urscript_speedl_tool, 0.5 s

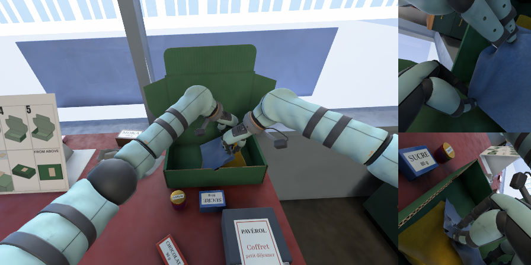R 86 394 399, 1 97 24, -100 2 -3, 0, tips 12 30 104, 14 44 106, 6 38 53. L 87 395 497, 1 92 38, -100 2 -2, 0, tips 13 -30 104, 14 -43 104, 6 -38 53. Base. Head 8 24. Camera 1277, -2 62 79, 100 3 0

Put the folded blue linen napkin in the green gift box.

speedl(in_tool([0.018, -0.060, 0.076, 0.10, -0.01, -0.03]), a=5) # right
rq_move(255) # right
set_thumb([0.000, 0.000, 0.000]) # right
set_index([0.000, 0.000, 0.000]) # right
set_middle([0.000, 0.000, 0.000]) # right
speedl(in_tool([0.029, -0.060, 0.073, 0.08, 0.00, -0.03]), a=5) # left
rq_move(255) # left
set_thumb([0.000, 0.000, 0.000]) # left
set_index([0.000, 0.000, 0.000]) # left
set_middle([0.000, 0.000, 0.000]) # left
set_base([0.000, 0.000, 0.000])
set_head([0.00, 0.00])
